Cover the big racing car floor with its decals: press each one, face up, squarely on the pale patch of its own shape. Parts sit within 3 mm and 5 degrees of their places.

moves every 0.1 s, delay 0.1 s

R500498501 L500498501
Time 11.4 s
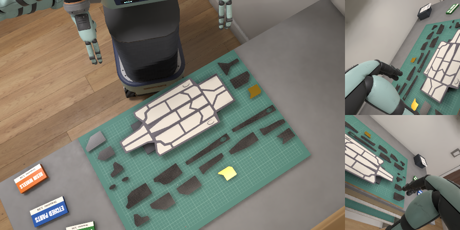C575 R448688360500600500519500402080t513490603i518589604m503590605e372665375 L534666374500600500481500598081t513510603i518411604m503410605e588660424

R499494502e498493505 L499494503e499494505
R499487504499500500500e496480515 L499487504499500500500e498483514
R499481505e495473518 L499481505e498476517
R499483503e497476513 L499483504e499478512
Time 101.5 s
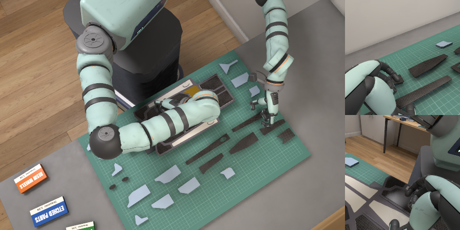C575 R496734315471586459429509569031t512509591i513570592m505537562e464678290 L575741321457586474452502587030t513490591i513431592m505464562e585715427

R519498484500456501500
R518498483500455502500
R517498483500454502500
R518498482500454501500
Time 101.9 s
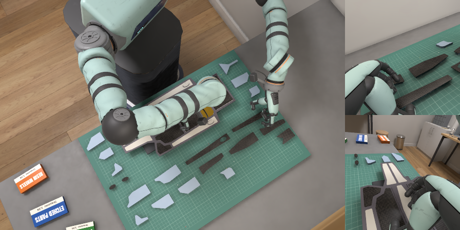C575 R505734307501586450401507510031t512509591i513569592m505537562e472666297 L576742321457586474452502587030t513490591i513431592m505464562e585715427

R518498482500454501500
R518498481499454501500
R518499481499454501500
R518499481499454501500
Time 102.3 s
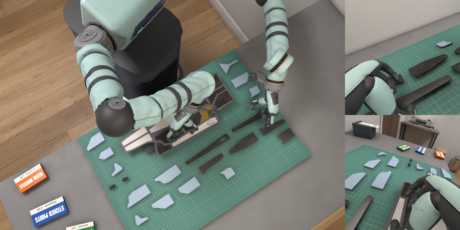C575 R515734299531587461417504444031t512509591i513569592m505537562e467660299 L576742321457586474452502587030t513490591i513431592m505464562e585715427

R519498481498454501500
R519498480498455500500
R519498480499455500500
R519499480499454500500
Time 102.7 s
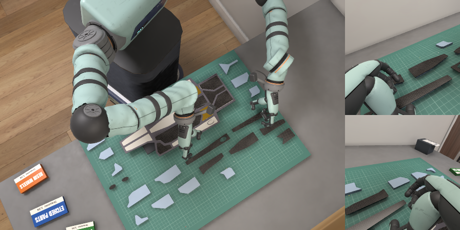C575 R524734291548587487471502404031t512509591i513569592m505537562e450662294 L576742321457586474451502587030t513490591i513431592m505464562e585715427

R520499480498454499500
R519499481498455499500
R517503483499461498500
R514509486499468498500e495509497
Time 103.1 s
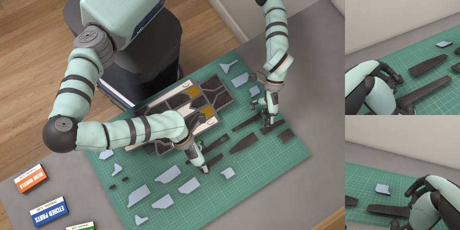C575 R533735284546587517535500406031t512509591i513569592m505537562e435669291 L576742321457586474451502587030t513490591i513431592m505464562e585715427

R509514492500479498500
R504516497500489499500
R501510499500496499500
hold
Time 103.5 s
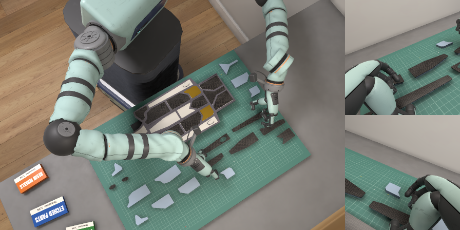C575 R535742281543587526554499416031t512509591i513569592m505537562e436672290 L576742321457586474451502587030t513490591i513431592m505464562e585715427

hold
hold
hold
hold
R500507502t501505500i501495500 L499507501t501494500i501506500
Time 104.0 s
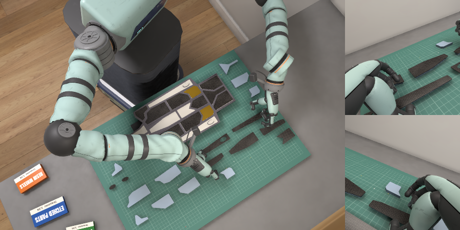C575 R535742281543587526553498415031t512509591i513569592m505537562e436672290 L576742321457586474451502587030t513490591i513431592m505464562e585715427

R500514502t501510500i501490500 L499514501500500499500t501489500i501511500
R500512501t500503499i500498499m500500499 L500512501t500498499i500502499
R500505501t500500499i500499499m501500500 L499506501t500501500i500501500
R500501501t500501500i500497500m500500501 L499501501500500500500t500500499i500503500
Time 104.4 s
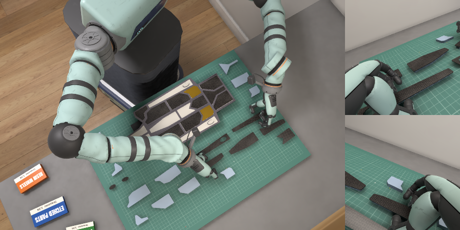C575 R536747281543587526553499415023t513514590i513564591m505537562e438675289 L576747320457587474451502587022t513485591i513437591m505464562e585718427

Rm500500501 Lt500498500
Rt501503500 Lt500497500
Rt501503500 Lt500496500
Rt500500499i500498499m500500499 Lt500499500i500502500
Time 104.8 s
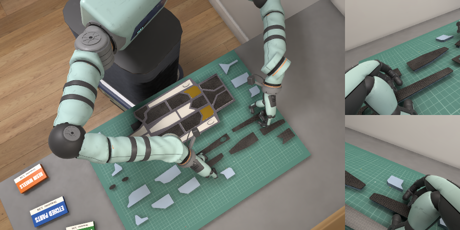C575 R536747281543587526553499415018t514517591i514560592m505537563e438675289 L576747320457587474451502587017t513482590i514441592m505464562e585718427

Rt500502499i501495498m500500498 Lt500499500
R499498502t500502499m500500497 Lt501495500i501507500
Rt500503500m500500497 Lt501489500i500505500
Rt500503500i500497500m500500497 Lt501489500i501505500
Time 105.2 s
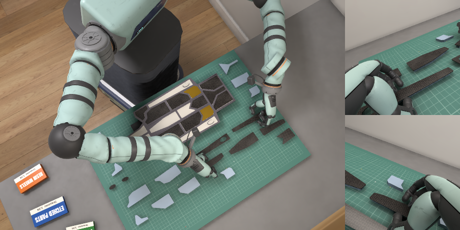C575 R535747281543587526553499415014t514519590i515555590m505537560e438675289 L576747320457587474451502587009t514477591i515446592m505464562e585718427

Rt500503500m500500497 Li501505500
Rt501503501i500498502m500500503 Lt500503499i500502499
Rt501504501i500497502 Lt500502498i500504498m500500498
Rt501504500i501496501m500500504 Lm500500497
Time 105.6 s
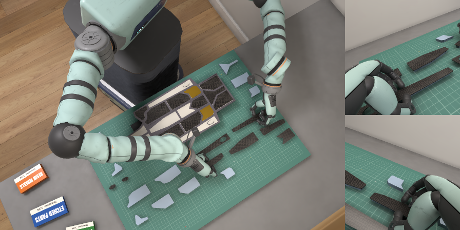C575 R535747281543587526553498415009t514523591i515552591m505536561e438675289 L576747320457587474451502587007t514476591i515448592m505464561e585718426

Rt500504500i500497501 Lt501498498i501505498
Rt500500499i499500500 Lm500500497
Rt500502498i500499499m500500499
R500499501t500502498i500498498m500500497 L499498501m500500497
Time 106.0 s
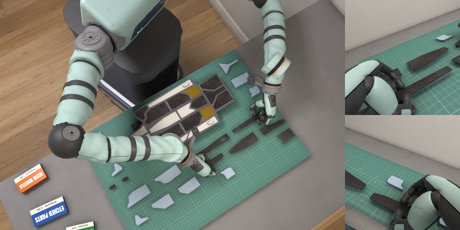C575 R535747282543587526553498415006t514525590i515550591m505536562e438675289 L576747321457587474451502587007t515476590i515449592m505464558e585718426

R500496501t500504499i500497499 L499496501t499498499
R500492501m500500497 L499492501m500500498
R500485501i500498500m500500497 L499485502
R498478502500501500500t500502500i500498500 L498479502
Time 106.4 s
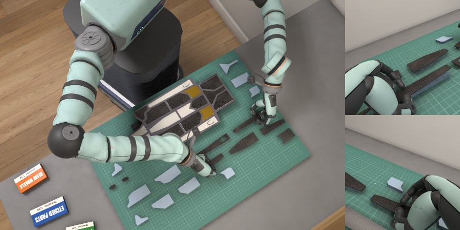C575 R536744281543587526553498415001t514528589i516547590m505537558e437673289 L575744320457587474452502587007t515476590i515449592m506464555e585716426

R493474504500507500500t500499501i499502502m500500504 L494475504m500499499
R487475507500516500500t500501501 L487474505500500501500
R487484507500517500500e498493503 L485484506
R494494504500509500500i500501500
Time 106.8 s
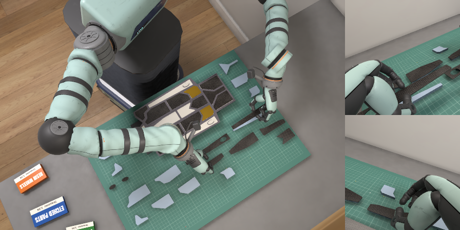C575 R531735283547586518537499407001t515529590i515549592m505536562e433670291 L571735322457586474451501587007t515476591i515449592m505463554e586711427

hold
hold
L499498501499500500500
hold
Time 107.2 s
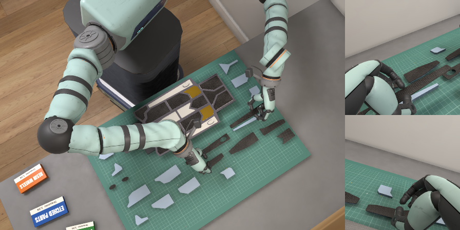C575 R531735283547586517535499407001t515529590i515549592m505536562e433670291 L571735322457586474451502587007t515476591i515449592m505463554e586711427

hold
hold
R503502500500496500500t500498500i500502500
R506505498500491500500t500492502i499508500
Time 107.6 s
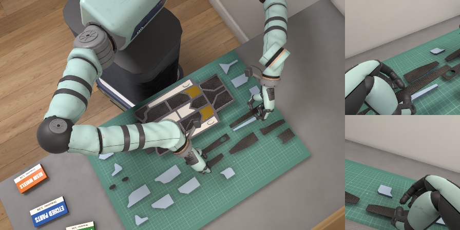C575 R532736283547586518538499407001t515529590i515550592m505536562e433670291 L571735322457586474451502587007t515476591i515449592m505463554e586711427

R508506496500488500500t500490501i499510500
R509507496500487500500
R507508498499490500500t499496499
R503509500499494500500
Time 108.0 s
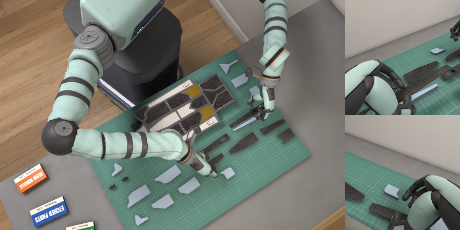C575 R535740281543587526553499415015t514520591i514559592m505537562e436671290 L571735322457586474451502587007t515476591i515449592m505463554e586711427

R500505501
hold
hold
hold
hold
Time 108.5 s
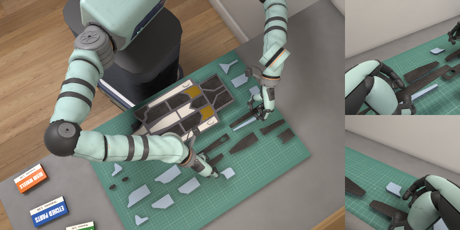C575 R536742281542587526555499416016t514519591i514560592m505537562e436672290 L571735322457586474451502587007t515476591i515449592m505463554e586711427

hold
R500498501
hold
R500497502 Lt498497498
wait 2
R500507501
R500515501
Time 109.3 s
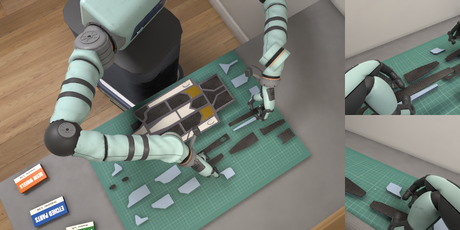C575 R536742281542587526555498416016t514519591i514560592m505537562e437673289 L571735322457586474451502587007t514475590i515449592m505463554e586711427

R500513501
R499506501
hold
hold
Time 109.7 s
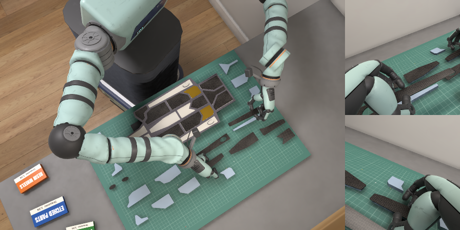C575 R536747281542587526555499417016t514519591i514560592m505537562e438675289 L571735322457586474451502587007t514475590i515449592m505463554e586711427

hold
hold
Rt501505500i500494500
Ri501490500
Ri501495500
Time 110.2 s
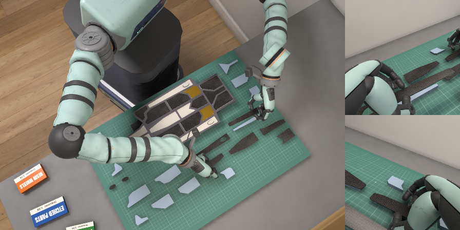C575 R536747281542587526555499416012t514521591i514557592m505537562e438675289 L571735322457586474451502587007t514475590i515449592m505463554e586711427

Ri500495500
Rt500497500i500499500
Rt500499499i501496498m500500499
Rt500502498i501495497m500500497
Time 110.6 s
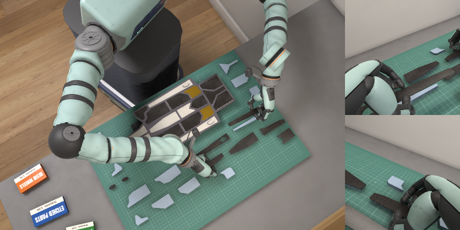C575 R536747281542587526555499416009t515522591i515552592m505537562e438675289 L571735322457586474451502587007t514475590i515449592m505463554e586711427

Rt500504499
Ri500496499m500500497
Rm500500497
R500497501i501495498 L497497502
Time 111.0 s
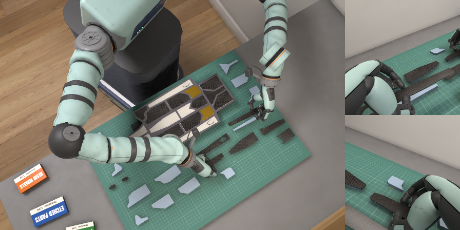C575 R536747281542587526555499416008t515523591i515552592m505537558e438675289 L570735322457586474451502587007t514475590i515449592m505463554e586711427

R500495501m500500497 L492495503
R500490501 L486495506
R500482501 L478497508499500501500
R497476503500504500500 L473498509
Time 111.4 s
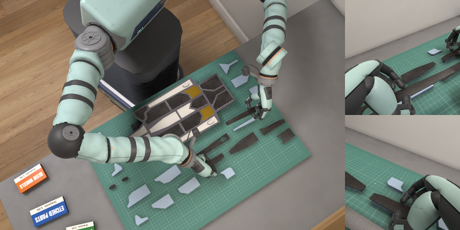C575 R536744281542587526555499416008t515523591i515552592m505537555e437673289 L566734323457586474451502587007t514475590i515449592m505463554e587711428

R491473505500512500500e493488505 L472498510499499501500
R483478508500523500500e495489505 L472498510499499502500
R474486513500535500500 L472499510
R470493514500543500500 L473499509500500501500
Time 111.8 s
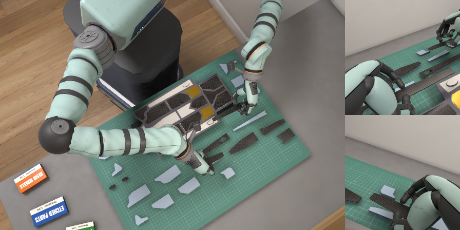C575 R530735283548587515532499405008t515523591i515552592m506537555e433669291 L554734327455585472450502587007t513475590i515449592m505463554e587712429

R470496514500545500500 L473498509500500501500t501498498
R471498514500546500500 L472498509499500502500
R471499515499546501500e546483507 L472499509
R470499516499546501500e546485509 L473499510500500501500
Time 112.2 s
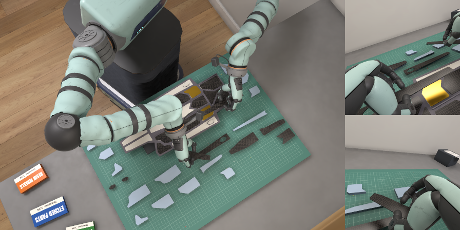C575 R517734287547586483466500406008t515523591i515552592m506537555e446663293 L542734330454584471450502586007t515475590i515449592m505463554e586713427

R468498517500547501500e539490509 L472498510500500501500
R467499516500547501500e531498506 L471498509499500501500
R468499515500546501500 L472499509499500501500
R470499514500546501500 L472499509500500502500
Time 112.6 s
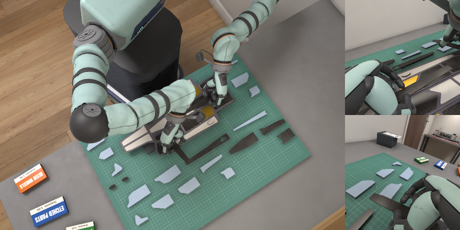C575 R503734293525586456414499450008t515523591i515552592m506537555e458661296 L530734334453583470449502586007t515475590i515449592m505463554e585714424

R470499513500546501500 L472498509
R470499513500546501500 L472498509499499501500
R470499513501547500500 L472499509499499501500
R470500512501547500500 L472499509
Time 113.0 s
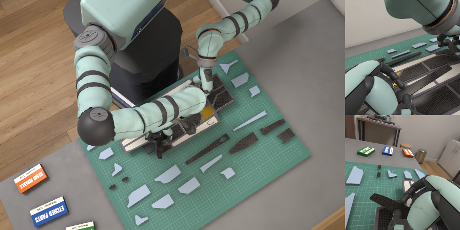C575 R489734298491587451401499516008t515523591i515552592m506537555e455667292 L518734338451582469448502586007t515475590i515449592m505463554e582715418

R470500511500546501500 L472498509500500501500
R473501510500542501500 L474499509499500501500
R477503509500536501500 L478502508499500501500
R483505507500526501500 L484504506
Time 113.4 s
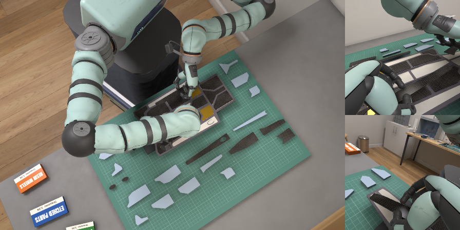C575 R476734303463587467432499573008t515523591i515552592m506537555e441675288 L506734341450581468448502585007t515475590i515449592m505463554e578716412

R490507504500515500500 L491505504
R496506503500507500500 L497504503
R499502502
hold
